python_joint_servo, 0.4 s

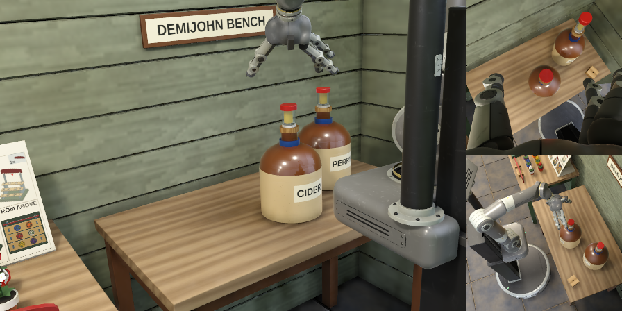R joints -33 -17 -9 123 160 -64 -5, 500 45 440, 53 -27 -81, -45 -89 0, 152, tips 0 -93 176, 30 124 157, 0 91 178, -30 124 157. Torso joints 671. Camera -585 755 612, 85 -42 -30, -46 -89 -6
arm.servo_j([-0.573, -0.290, -0.154, 2.150, 2.789, -1.112, -0.083])
arm.gripper.move(0.152)
arm.move_thumb(0.000, -0.093, 0.176)
arm.move_index(0.030, 0.124, 0.157)
arm.move_middle(0.000, 0.091, 0.178)
arm.move_ring(-0.030, 0.124, 0.157)
torso.move(0.671)

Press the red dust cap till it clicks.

finish()
